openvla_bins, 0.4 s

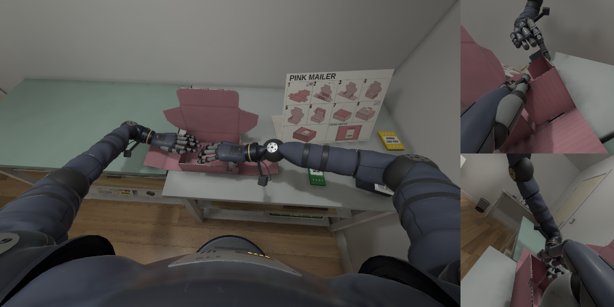R -57 43 635, -52 40 75, -84 -36 -39, 96, tips 13 -11 122, 21 104 125, 4 106 126, -13 107 122, -28 103 103. L -210 11 757, 47 57 68, -88 20 44, 23, tips 44 -109 71, 26 -141 100, 4 -153 102, -18 -145 97, -40 -123 85. Base. Head 4 58. Camera 1458, 0 -53 -85

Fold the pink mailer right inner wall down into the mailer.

128 128 128 128 128 128 255 129 131 129 128 128 128 128 128 128 128 128 128 128 128 128 128 128 128 128 128 128 75 129 128 128 128 128 128 128 128 128 128 128 128 129 128 127 128 128 128 128 128
